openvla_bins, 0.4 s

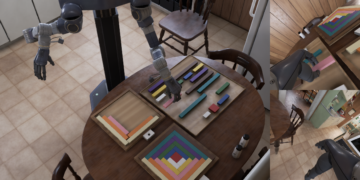R -499 -109 1657, 5 64 76, -28 74 -61, 96, tips 15 -12 123, 21 106 124, 4 106 125, -13 107 122, -28 104 102. L 227 52 1733, 9 67 74, -68 -50 53, 18, tips 15 -30 124, 23 -63 125, 6 -63 125, -9 -40 59, -21 -40 53. Base. Camera 1434, -5 -64 -76

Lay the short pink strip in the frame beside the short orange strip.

128 128 128 128 128 128 255 128 128 128 128 128 128 128 128 128 128 128 128 128 128 128 65 155 105 111 140 119 9 128 128 128 128 128 128 128 128 128 128 127 127 128 127 127 128 128 128
